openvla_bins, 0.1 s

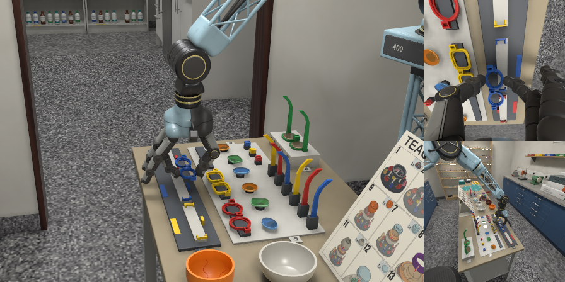R -59 69 1261, -3 88 47, -99 3 -12, 34, tips 0 -30 175, 30 102 173, 0 28 178, -30 101 174. Base. Camera 630, 3 -91 -41

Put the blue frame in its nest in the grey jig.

125 133 119 130 128 128 33 128 128 128 128 128 128 128 128 128 128 128 128 128 128 128
